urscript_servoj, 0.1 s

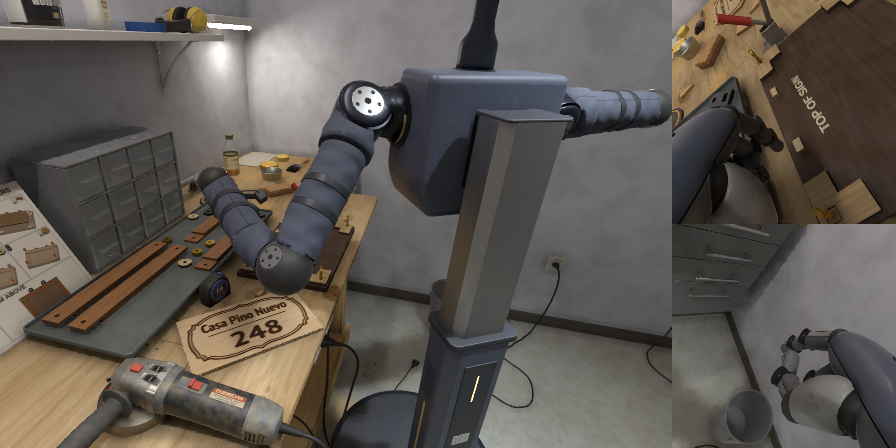R joints 24 92 -48 113 68 -31 22, 452 -426 136, 0 0 -100, 98 20 0, 0, tips 33 78 94, 29 109 122, 5 40 64, -10 38 59, -22 37 54. L joints -42 30 50 122 78 -78 -49, 262 446 96, 0 0 -100, -86 52 0, 49, tips 15 -3 124, 15 -91 125, 6 -43 74, -10 -40 66, -22 -39 59. Torso joints 830. Base. Camera -638 480 586, 86 -26 -45, -27 -96 4
servoj([0.4141, 1.6139, -0.8358, 1.9758, 1.1896, -0.5448, 0.3771]) # right
rq_move(255) # right
set_thumb([0.033, 0.078, 0.094]) # right
set_index([0.029, 0.109, 0.122]) # right
set_middle([0.005, 0.040, 0.064]) # right
set_ring([-0.010, 0.038, 0.059]) # right
set_little([-0.022, 0.037, 0.054]) # right
servoj([-0.7305, 0.5307, 0.8761, 2.1208, 1.3697, -1.3599, -0.8529]) # left
rq_move(124) # left
set_thumb([0.015, -0.003, 0.124]) # left
set_index([0.015, -0.091, 0.125]) # left
set_middle([0.006, -0.043, 0.074]) # left
set_ring([-0.010, -0.040, 0.066]) # left
set_little([-0.022, -0.039, 0.059]) # left
set_torso([0.830])
set_base([0.000, 0.000, 0.0000])

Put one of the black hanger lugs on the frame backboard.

servoj([0.4148, 1.6094, -0.8347, 1.9734, 1.1879, -0.5485, 0.3766]) # right
set_thumb([0.033, 0.078, 0.095]) # right
set_little([-0.022, 0.038, 0.055]) # right
servoj([-0.6989, 0.5581, 0.8513, 2.1067, 1.3651, -1.3678, -0.8421]) # left
rq_move(130) # left
set_thumb([0.015, -0.007, 0.124]) # left
set_index([0.015, -0.087, 0.125]) # left
set_little([-0.021, -0.039, 0.059]) # left
set_base([0.000, 0.000, 0.0002])
